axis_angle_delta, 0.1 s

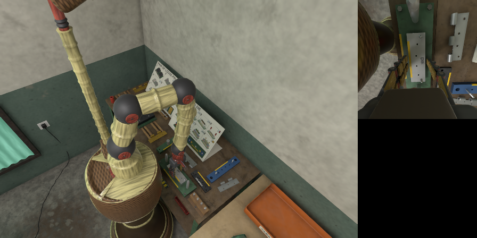R 317 -6 883, -1 0 -100, 98 22 0, 58. Base. Camera 24 -596 2173, 29 58 -76, 91 -42 3

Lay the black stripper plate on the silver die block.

position: 1.9 -1.4 2.4; rotation: -0.11 0.05 -0.99 0.5
